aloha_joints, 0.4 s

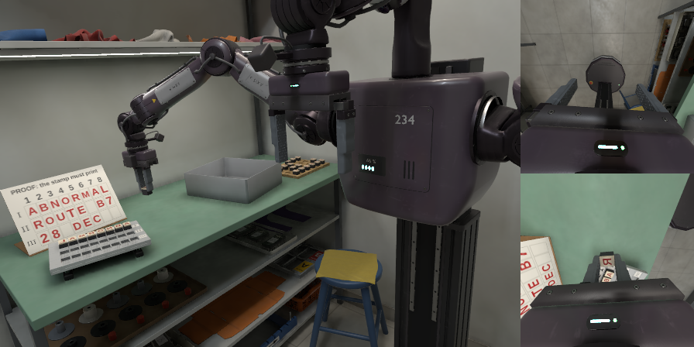R joints -30 136 -47 68 -6 63 -82, 343 -722 152, -2 3 -100, -28 96 3, 26. L joints 166 9 -124 105 -49 67 -172, 374 7 344, 0 0 -100, 0 -100 0, 110. Torso joints 668. Base. Camera 750 337 469, -62 -74 -27, -75 66 -8
[2.898, 0.164, -2.168, 1.830, -0.854, 1.178, -3.003, 1.00, -0.521, 2.379, -0.820, 1.186, -0.106, 1.091, -1.433, 0.23, 0.668, 0.000, 0.000, 0.000]

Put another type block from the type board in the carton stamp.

[2.898, 0.163, -2.167, 1.830, -0.854, 1.178, -3.002, 1.00, -0.581, 2.419, -0.615, 1.220, -0.249, 1.051, -1.149, 0.18, 0.668, 0.000, 0.000, 0.000]
